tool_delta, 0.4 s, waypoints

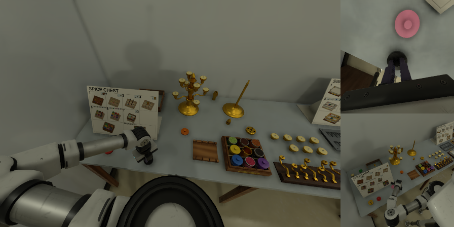R -119 666 271, 1 100 0, 79 -1 61, 14. Base. Head 0 48. Camera 696, 0 74 67, 100 0 0

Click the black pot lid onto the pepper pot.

R489517421501501500486 B500500500 E501501
